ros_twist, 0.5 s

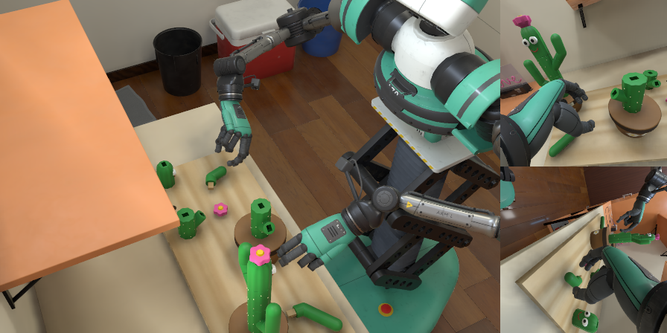R 487 -159 80, 54 13 -83, -23 97 0, 44, tips 15 17 124, 24 76 125, 6 76 125, -9 40 66, -21 39 60. L 500 220 153, 31 -33 -89, -94 -23 -24, 44, tips 16 -17 125, 24 -76 125, 6 -77 125, -10 -40 66, -21 -39 59. Base. Camera 883 805 1152, -30 -61 -73, -90 43 0

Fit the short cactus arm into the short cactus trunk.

right_twist: {linear: {x: 0.022, y: 0.011, z: -0.059}, angular: {x: -0.01, y: -0.01, z: 0.09}}
right_gripper: {position: 0.044}
right_thumb: {thumb_x: 0.000, thumb_y: 0.000, thumb_z: 0.000}
right_index: {index_x: 0.000, index_y: 0.000, index_z: 0.000}
right_middle: {middle_x: 0.000, middle_y: 0.000, middle_z: 0.000}
right_ring: {ring_x: 0.000, ring_y: 0.000, ring_z: 0.000}
right_little: {little_x: 0.000, little_y: 0.000, little_z: 0.000}
left_twist: {linear: {x: 0.000, y: 0.000, z: 0.000}, angular: {x: 0.00, y: 0.00, z: 0.00}}
left_gripper: {position: 0.045}
left_thumb: {thumb_x: 0.000, thumb_y: 0.000, thumb_z: 0.000}
left_index: {index_x: 0.000, index_y: 0.000, index_z: 0.000}
left_middle: {middle_x: 0.000, middle_y: 0.000, middle_z: 0.000}
left_ring: {ring_x: 0.000, ring_y: 0.000, ring_z: 0.000}
left_little: {little_x: 0.000, little_y: 0.000, little_z: 0.000}
cmd_vel: {linear: {x: 0.000, y: 0.000}, angular: {z: 0.000}}
